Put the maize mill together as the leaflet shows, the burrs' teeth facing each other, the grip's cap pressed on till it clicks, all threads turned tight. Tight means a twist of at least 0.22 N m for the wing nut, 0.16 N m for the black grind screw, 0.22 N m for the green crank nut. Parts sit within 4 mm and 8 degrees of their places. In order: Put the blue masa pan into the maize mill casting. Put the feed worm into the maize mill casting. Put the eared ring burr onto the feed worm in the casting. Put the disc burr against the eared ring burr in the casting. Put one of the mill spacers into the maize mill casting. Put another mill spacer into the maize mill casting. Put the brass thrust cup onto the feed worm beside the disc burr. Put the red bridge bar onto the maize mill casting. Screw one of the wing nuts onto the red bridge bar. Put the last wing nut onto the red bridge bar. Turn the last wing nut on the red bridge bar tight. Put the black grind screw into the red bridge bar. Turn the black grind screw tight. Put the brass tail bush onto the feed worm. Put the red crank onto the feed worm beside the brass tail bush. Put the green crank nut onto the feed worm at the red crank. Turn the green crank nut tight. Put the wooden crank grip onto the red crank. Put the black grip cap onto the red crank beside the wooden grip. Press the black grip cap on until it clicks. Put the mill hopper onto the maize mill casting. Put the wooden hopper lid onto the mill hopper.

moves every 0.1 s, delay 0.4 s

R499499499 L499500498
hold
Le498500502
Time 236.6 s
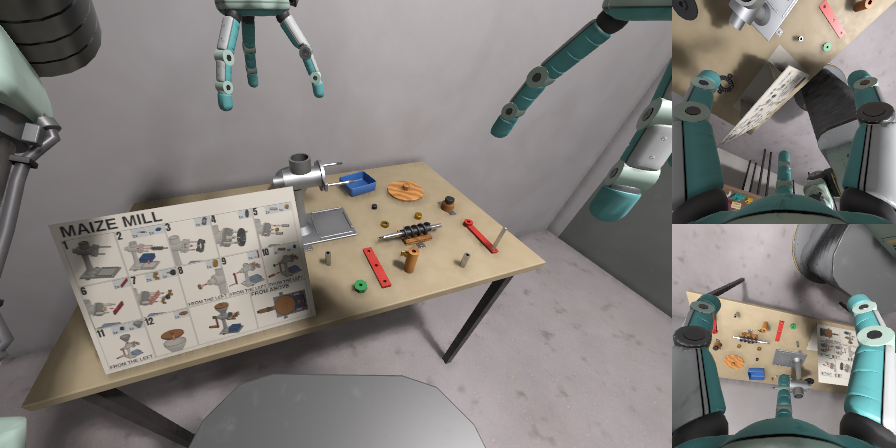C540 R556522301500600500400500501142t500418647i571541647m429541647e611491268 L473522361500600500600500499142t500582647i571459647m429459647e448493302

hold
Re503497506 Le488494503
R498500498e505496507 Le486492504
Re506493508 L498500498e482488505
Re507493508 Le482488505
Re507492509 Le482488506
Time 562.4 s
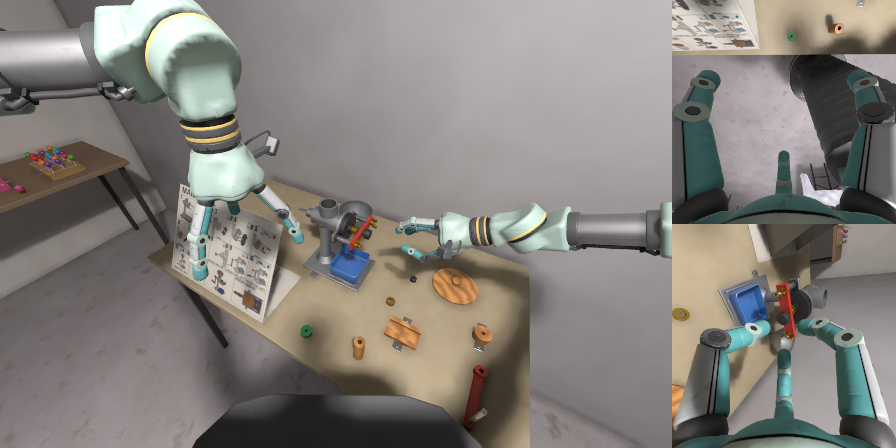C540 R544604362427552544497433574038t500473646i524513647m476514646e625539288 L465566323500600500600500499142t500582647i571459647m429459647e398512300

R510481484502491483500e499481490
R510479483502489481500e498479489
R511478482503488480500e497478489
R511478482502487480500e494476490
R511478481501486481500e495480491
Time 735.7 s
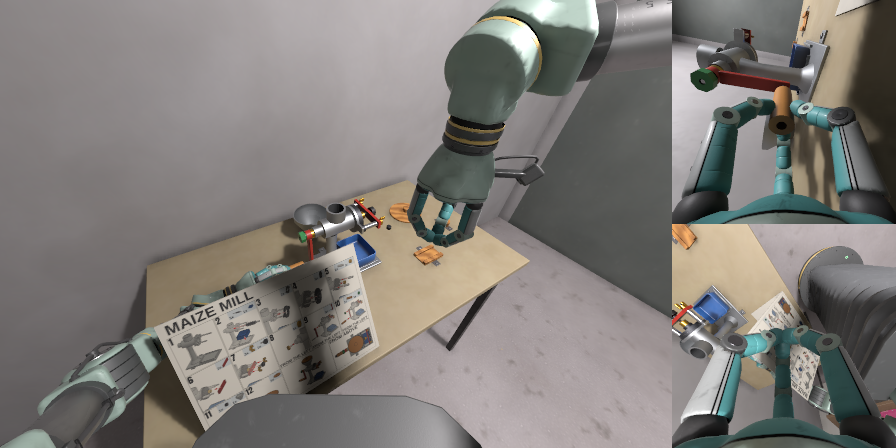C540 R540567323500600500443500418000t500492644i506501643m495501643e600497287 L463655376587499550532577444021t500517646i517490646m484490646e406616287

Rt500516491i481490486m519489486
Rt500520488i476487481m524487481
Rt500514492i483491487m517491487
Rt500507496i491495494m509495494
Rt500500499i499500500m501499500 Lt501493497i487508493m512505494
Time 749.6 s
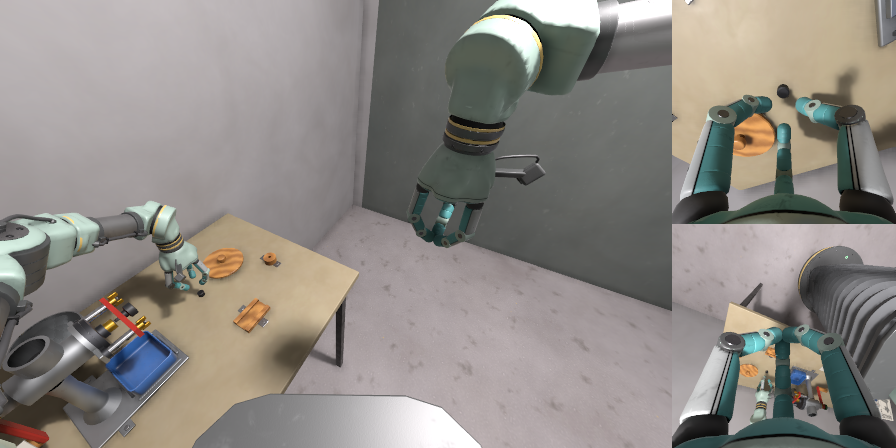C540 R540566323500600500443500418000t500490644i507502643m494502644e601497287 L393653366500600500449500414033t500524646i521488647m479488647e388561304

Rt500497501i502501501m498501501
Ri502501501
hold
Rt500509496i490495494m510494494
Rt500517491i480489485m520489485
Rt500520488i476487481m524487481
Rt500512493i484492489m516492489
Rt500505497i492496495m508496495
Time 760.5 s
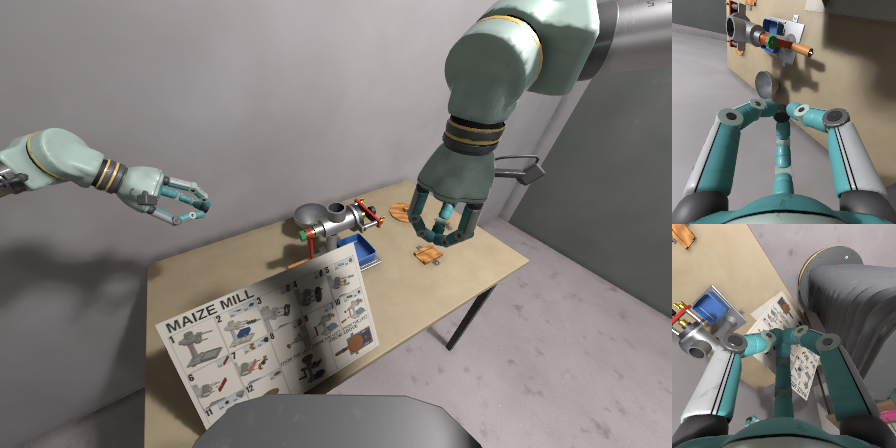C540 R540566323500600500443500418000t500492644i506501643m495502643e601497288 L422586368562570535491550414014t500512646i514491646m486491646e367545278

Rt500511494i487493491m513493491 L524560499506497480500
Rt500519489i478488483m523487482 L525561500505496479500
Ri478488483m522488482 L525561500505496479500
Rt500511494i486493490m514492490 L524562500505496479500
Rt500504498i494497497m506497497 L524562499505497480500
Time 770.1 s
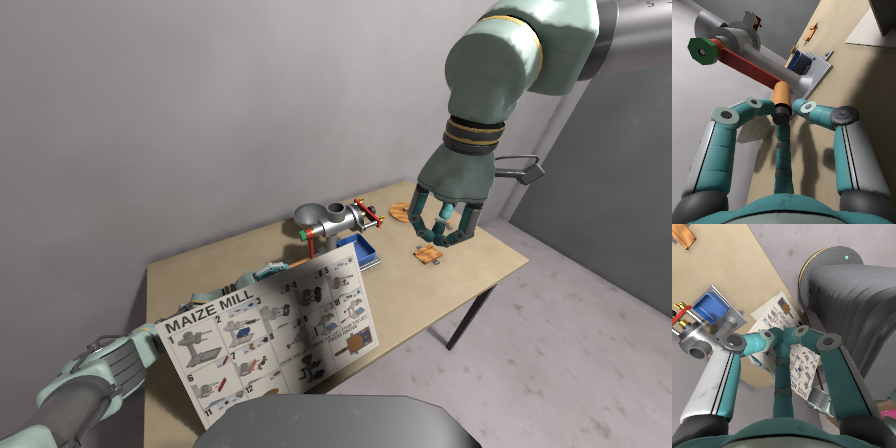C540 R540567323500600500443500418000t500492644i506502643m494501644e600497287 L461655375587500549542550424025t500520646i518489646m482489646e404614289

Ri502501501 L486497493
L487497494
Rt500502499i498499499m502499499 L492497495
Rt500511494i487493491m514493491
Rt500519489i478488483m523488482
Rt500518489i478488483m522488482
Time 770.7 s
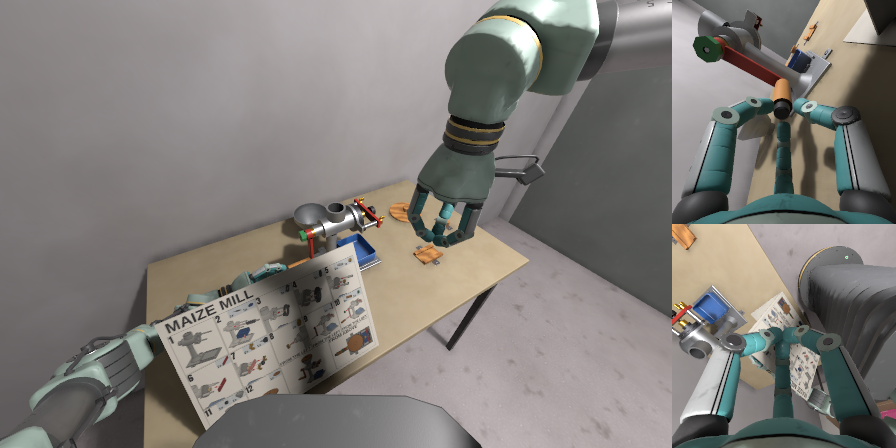C540 R540567323500600500443500418002t500489645i507502644m492502645e600497287 L458654374587500549542550424026t500521646i518489647m482489646e402613287

Rt500511494i486493490m514492490
Rt500504498i494497497m506497496 L500498499
Rt500498501i503501501m498501501 Li499501499
Rt500498501 Lt500496500i495503499m504502500
Li496503500
Ri500500501 Lt500496500m504502500
Rt500509495i488494493m511494493 Lt500496500i497503500m504503500
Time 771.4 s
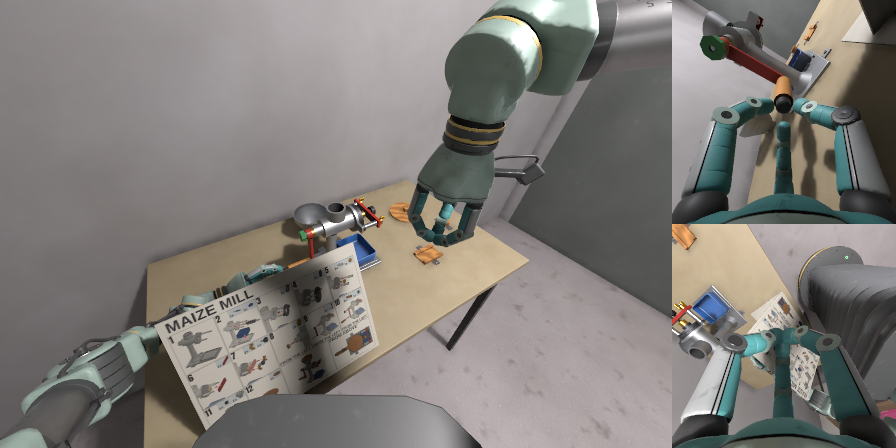C540 R540567323500600500443500418000t500491644i506502644m494502644e600497287 L456654373587500549542550424026t500521646i518489647m482489646e401613287

Rt500517489i478489484m521488484 Lt500496500i496503500m504503500
Rt500519488i476487481m524487481 Lt500496500i496503500
Rt500512493i484492489m516491489 Lt500496500i496502500m504502500
Rt500505497i493496495m508496495 Lt500496500i495502500m504502500
Rt500499500i501501500m499500500 Lt500496500i495502500m504502500
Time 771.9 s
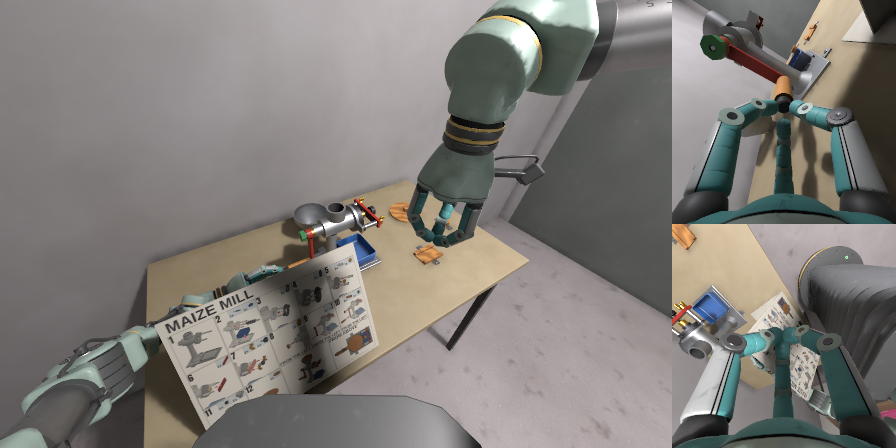C540 R540567323500600500443500418000t500491644i506502644m494502644e600497287 L456654373587500549542550424015t500515646i514492647m486492646e401613287

Rt500498501i502501501m498501501 Lt500496500i495503500m504503500
Lt500496500i496503500m504503500
Lt500495500m505503500
Rt500509495i489494493m511494493 Lt500496498i494504496m505503497
Rt500518490i479489484m521488484 Lt500495498i492504496m507503497
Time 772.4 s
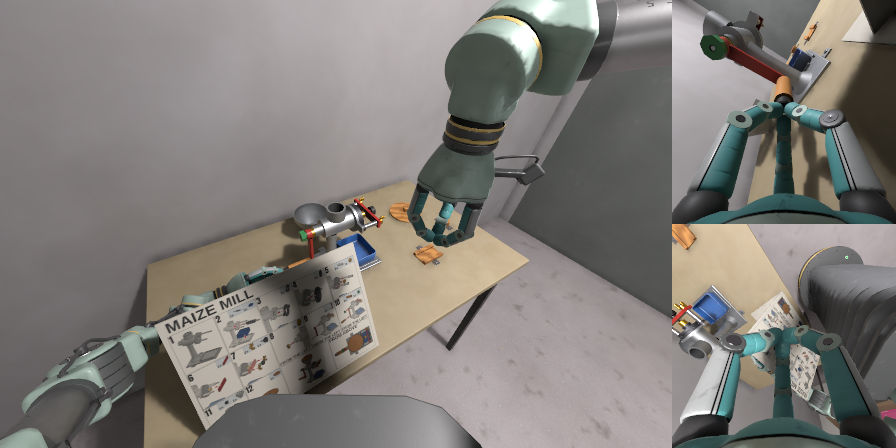C540 R540567323500600500443500418000t500490644i507502644m493502644e600497287 L456654373587500549542550424002t500509646i507496647m492495647e401613287

Rt500520488i477487481m524487481 Lt500495497m507504496
Rt500512493i485492489m516492489 Lt500495498
Rt500505497i493496495m508496495 Li493504496
Rt500498501i501500501m500501501
Rt500497501i502501501m498502501
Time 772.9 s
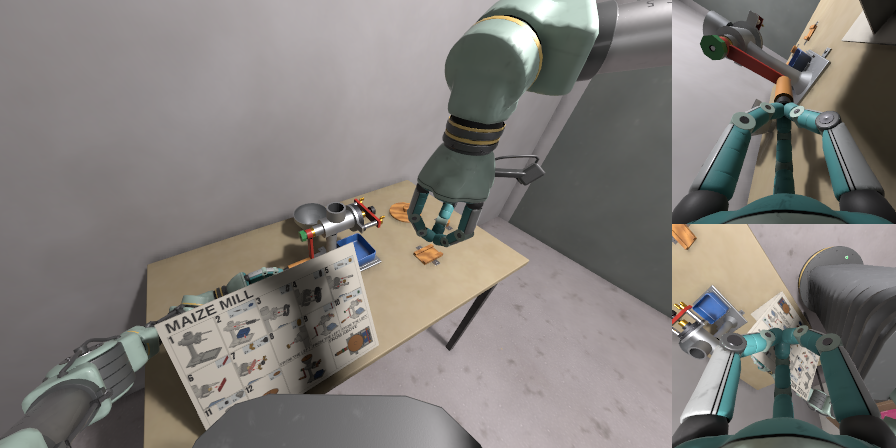C540 R540567323500600500443500418000t500492644i505501643m494501643e600497287 L456654373587500549542550424000t500508647i506496648m493496648e401613287

L501498499
Rt500501499i498499499m502499499 L503498500
Rt500511494i487493491m514493491 L505498501m506503496
Rt500519488i478488482m523488482 L506498502
Rt500518489i478488483m522488482 L507498502
Rt500511494i486493490m514492490 L508498502
Rt500504498i494497497m506497496 L510498503t500496498i494503497
Rt500497501i502501501m498501501 L512498504m506503497
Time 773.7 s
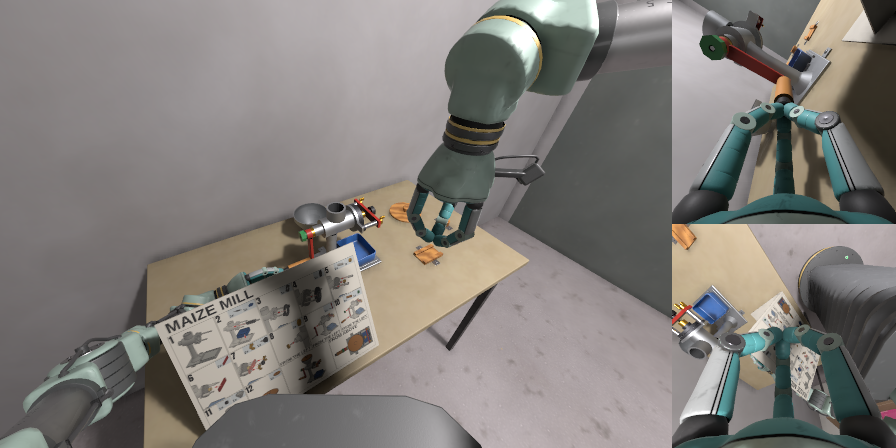C540 R540567323500600500443500418000t500490644i507502644m494502644e600497288 L457654374587500549542550424000t500507647i506496648m493496647e401613287

Ri502501501m498501501 L513498504
L514498504t500496497i495502497
Rt500502499i498499499m502499499 L516498505t500493496i491504495m509504495
Rt500511495i487493492m513493492 L518497506
Rt500519489i478488483m523488482 L520497506i491504496m508504496
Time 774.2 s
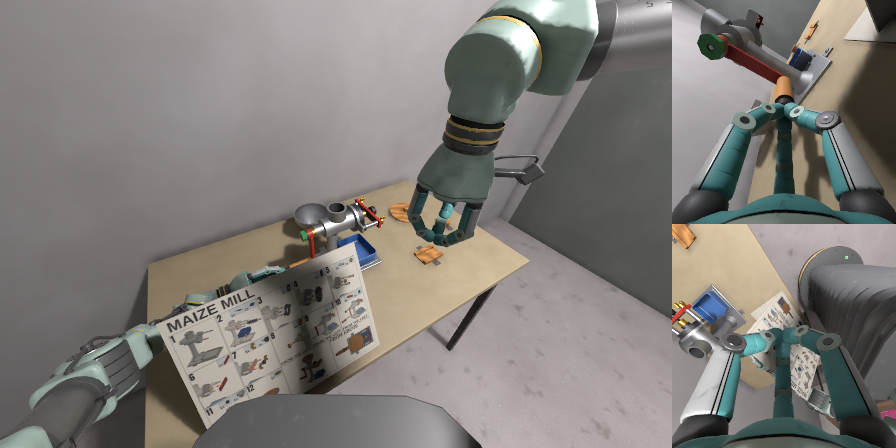C540 R540566323500600500443500418000t500490644i507502644m494502644e601497288 L458654375587500549542550424000t500508647i505497647m493497647e403613288

Ri478488483
Rt500511494i486493490m514492490 L502498499500500500500t500492497i490505496m509504496
Rt500504498i494497496m506496496
Rt500497501i502501501m498501501 Li491505496
Ri502501501m498501501 Lt500491496i490505495m510505495
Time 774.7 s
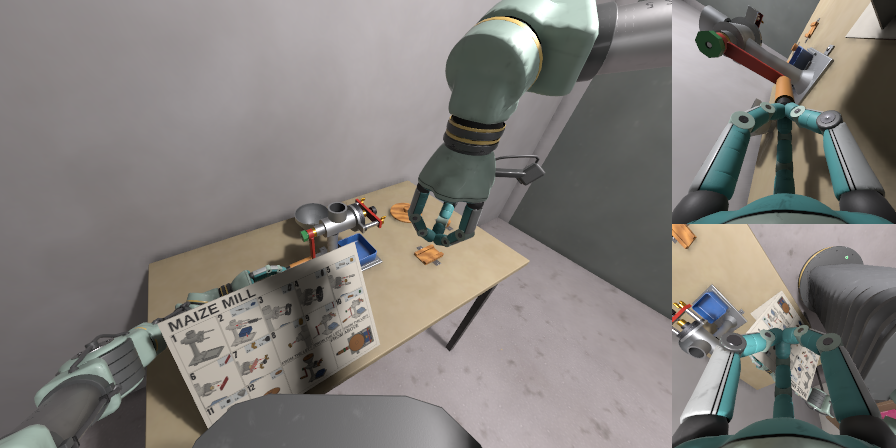C540 R540566323500600500443500418000t500492644i506501643m495502643e602497288 L459655376587500550543550425000t500508647i505498646m494497646e405613290

Li488506494m511506494
Lt500490495i487507493m512506493
Rt500510496i489494493m511494493 Lt500489494i486507492m513507492
Rt500518490i479489484m521488484 L505498500t500496497i494502497m505503497
Rt500519489i477488482m523487482 L503498498
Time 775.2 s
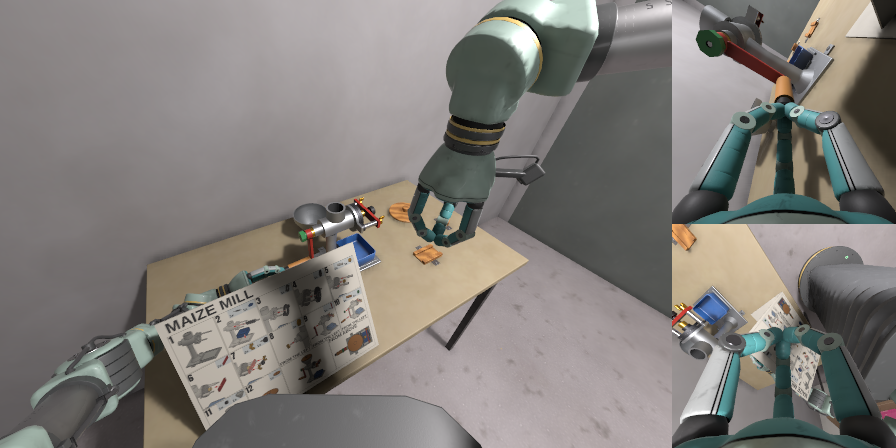C540 R540567323500600500443500418002t500489645i508502644m493503644e601497288 L457655375587500550543550425000t500508647i505498647m494497647e403613288

Rt500511493i485492489m515492489 L501498497
Rt500505497i493496496m507496496 L499499496i495502497
Rt500498501i502501501m498501501 L498499496
Rt500498501i502501501m498501501 Lm505503497
Lt500496498
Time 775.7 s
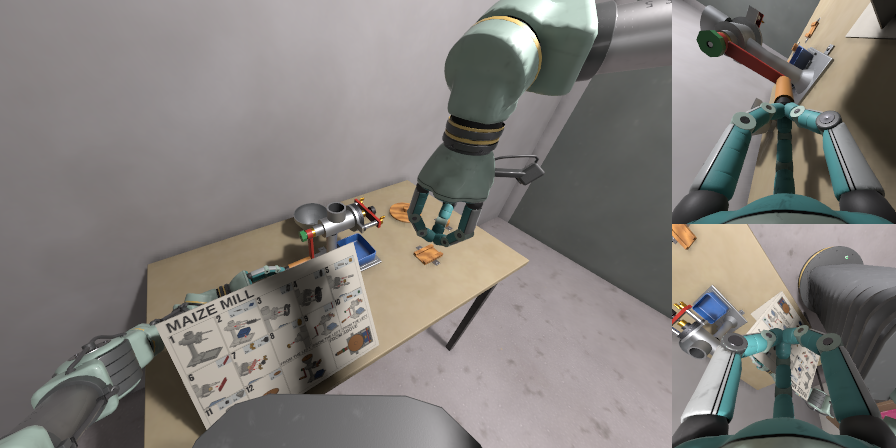C540 R540566323500600500443500418000t500492644i506501643m495502643e601497288 L457655375587500550543550425000t500508647i505497647m493497647e403613288

Rt500501500i499500500m501499500
Rt500510494i488493492m512493492
Rt500518489i478488484m522488483
Rt500518488i477488482m523487481
Rt500511494i485492490m515492490
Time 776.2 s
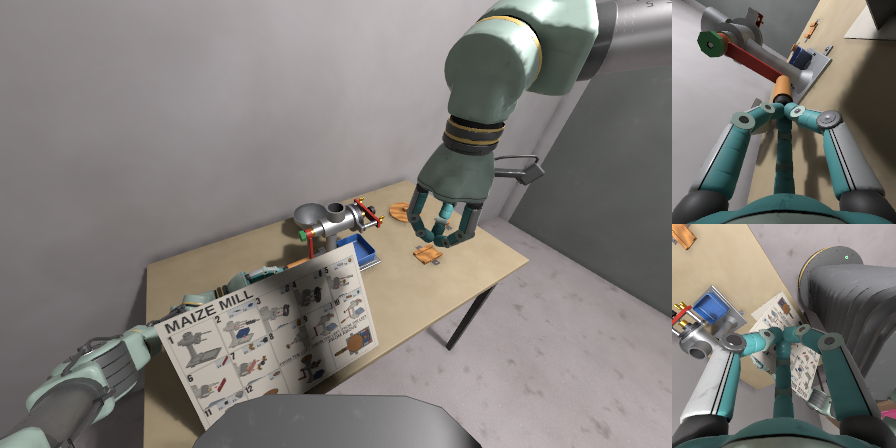C540 R540567323500600500443500418002t500489645i508502644m493503644e600497287 L456655374587500549543550425000t500508647i506497647m493497647e402613287

Rt500505498i493497496m507496496
Rt500498501i502501501m498501501 L499498498
Rt500498501i502501501m498501501
hold
Rt500501499i499500499m501499499 Lm504503497
Rt500510495i488494493m512493492
Rt500518489i478488484m522488483
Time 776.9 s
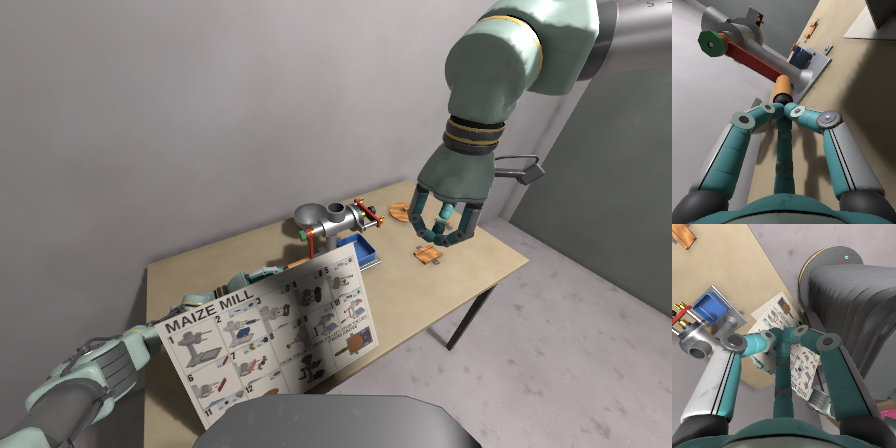C540 R540567323500600500443500418000t500491645i507502644m494502644e600497287 L456655374587500549543550425000t500508647i506497647m493497647e402613287

Rt500518489i478488483m522488482
Rt500511494i486493491m514492490
Rt500504498i494497497m506496497
Rt500497501i502502502m498501502 Lt500497498i496502497
Ri502501501m498501501 L501498499t500504499i502498499m498499499
Lt500513500i512493500m489494500
Rt500502499i499500499m501499499 Lt500516500i516490500m484491500
Rt500511495i488494492m512493492 Lt500514501
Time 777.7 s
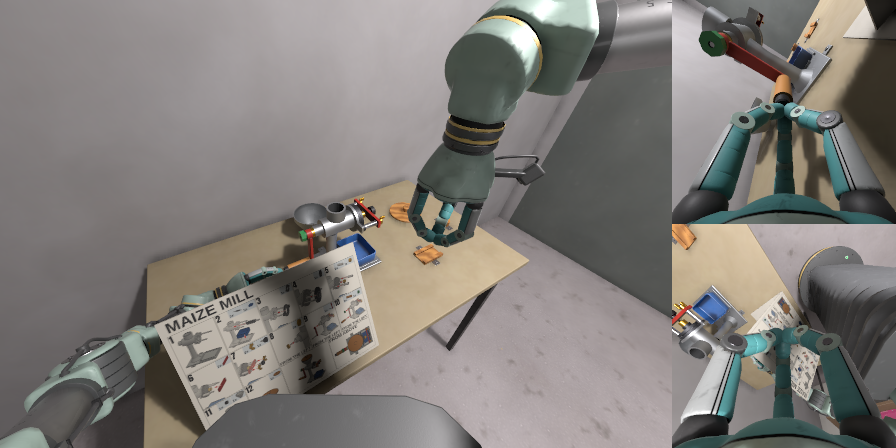C540 R540567323500600500443500418000t500491644i506501643m495502644e600497287 L456655374587500550543550425000t500508647i506497647m493497647e401613287

Rt500519489i478488483m522488483 Lt500507500m492495500
Rt500519488i477488482m523487481
Rt500511493i485492490m515492489 Li501500500m500499500
Rt500505497i493497496m507496495
Rt500498501i502501501m498501501 Lt500499500
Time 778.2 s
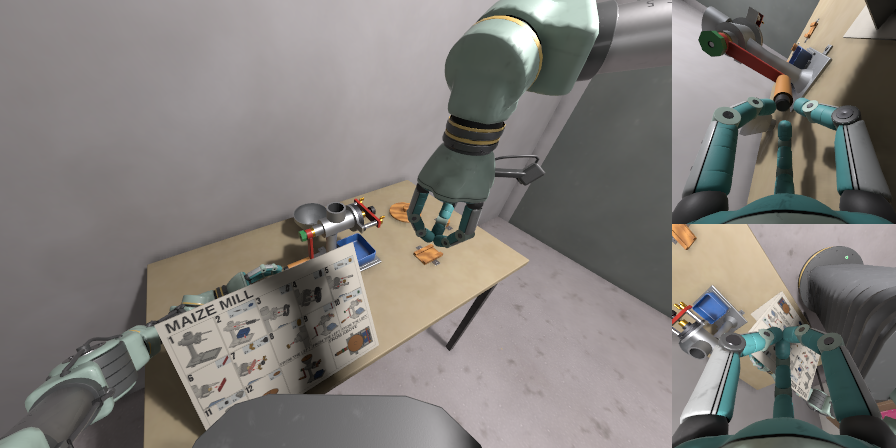C540 R540567323500600500443500418000t500490644i507502644m494502644e600497287 L456655374587500549543550425029t500523647i519489646m480490646e402613287

Rt500498501m498501501 Li499501500m501500500
L501498499
Ri499500500m501499500 L500498498
Rt500510495i488494493m512493492 L495498495
Rt500518489i478488484m522488483 L491498493
Rt500519488i477488482m523487481 L488498491
Rt500511493i485492489m515492489 L489498492
Rt500505498i494497496m507496496
Rt500498501i502501501m499501501
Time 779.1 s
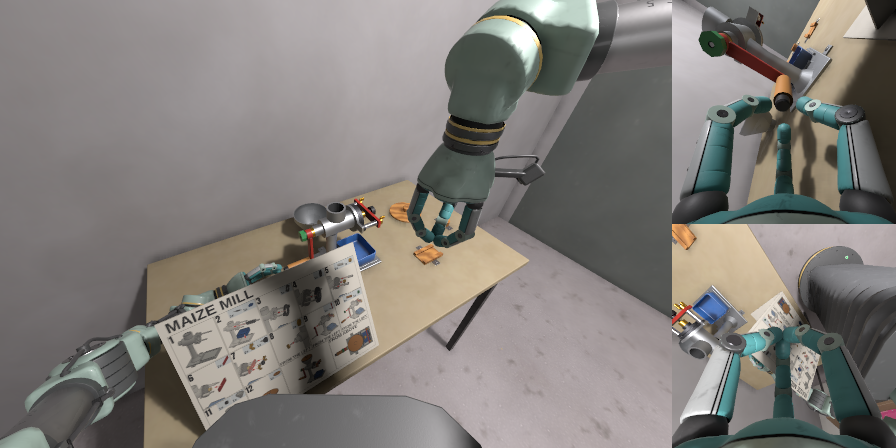C540 R540567323500600500443500418000t500490645i507502644m494502644e600497287 L455655374587500549543550425033t500525646i521488646m479488646e401613287

Rt500498501i502501501m498501501 L500498498
hold
Rt500501499i499500499m501499499
Rt500510494i488494492m512493491
Rt500518489i478488484m522488483
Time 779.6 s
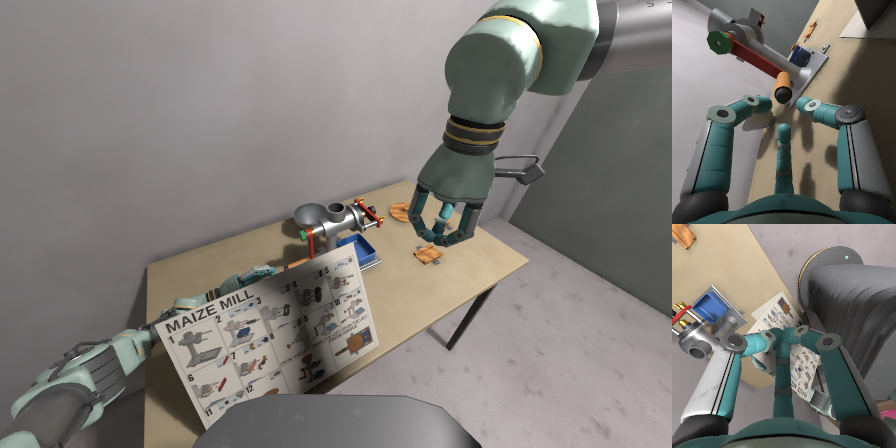C540 R540566323500600500443500418000t500491645i507502644m494502644e601497288 L451655372587500550543550425033t500525646i521488646m479488646e399613285

hold
Rt500509495i488493492m513493492
Rt500503499i496498498m504497498
Rt500498501i502501501m498501501 L500498499500500501500t500504500i504498500m497498500
Rt500498501i502501501 L491496496498500504500t500512500i511494500m489494500
L478493493496500508500t500520500i518490500m482490500
Rt500502498i497498498m503498498 L462489490492500513500t500525500i522487500m478487500
Rt500512493i486492490m514492490 L452487487490500517500t500527500i524486500m476486500
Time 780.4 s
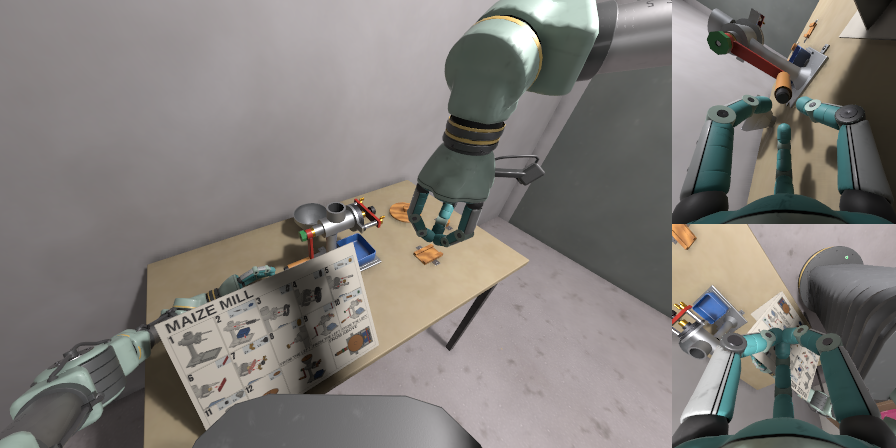C540 R540567323500600500443500418000t500491644i506502644m494502644e600497287 L451655372587500550543550425033t500525646i521488646m479488646e398613285

Rt500519488i477487482m524487481 L446486486489500520500t500526500i525485500m475485500
Rt500514492i483491487m518490487 L444486485488500521500t500528500i525485500m477487501
Rt500507496i491495494m510495494 L444485486488500521500t500521500m483490500
Rt500501500i499500500m501500500 L444485486488500521500t500510500i512493499m488493499
Rt500498501i502502502m498501501 L444486486488501521500t500505499
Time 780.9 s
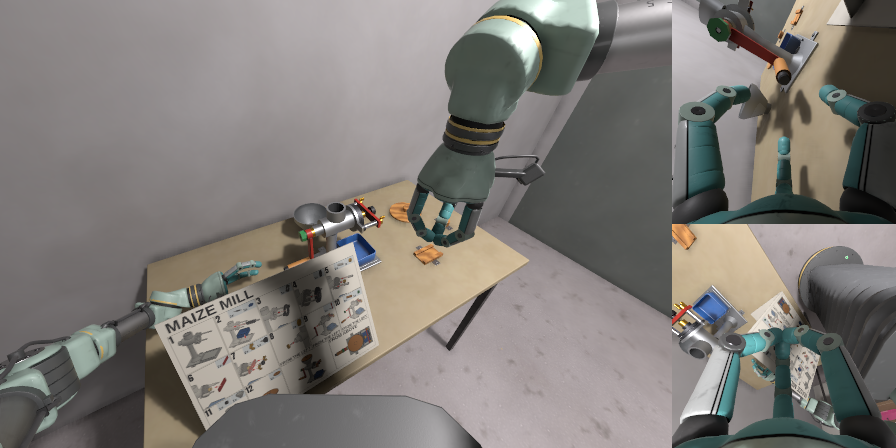C540 R540567323500600500443500418000t500491644i506501643m494501643e601497287 L439652369585519549535549420094t500556647i547473647m453473647e387604281

Ri502501501 L444486486488500521500t500503500
L444486486488500521500t500502499
Rt500503499i496498498m504498498 L445486486488500521500
Rt500512494i485492491m515492491 L445486486488500521500t500499500
Rt500519488i476487481m523487481 L445486487488500521500
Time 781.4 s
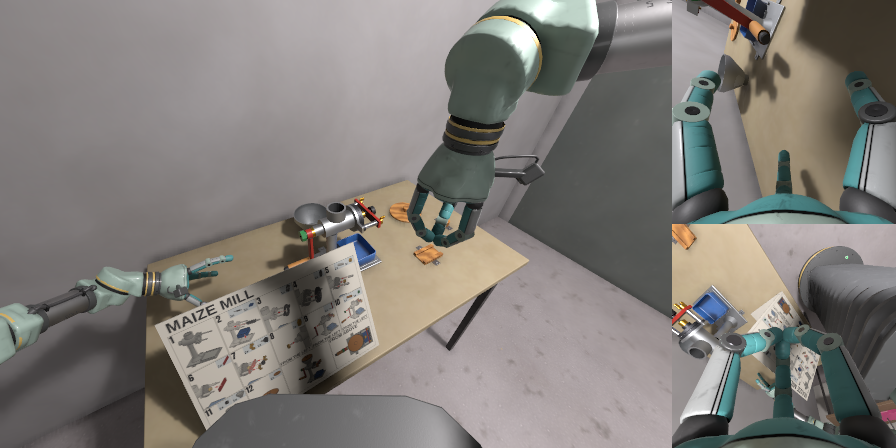C540 R540567323500600500443500418001t500490645i507502644m493502644e601497288 L414648363575551542520543412142t500581647i571459646m429459646e371584277

Rt500514492i482491487m518490487 L445486487488500521500
Rt500507496i490495494m510495494 L445486487488501521500
Rt500501500i499500500m501499500 L445486486488500521500
Rt500498501i502501501m498501501 L445487486488500521500
L446487486488500521500
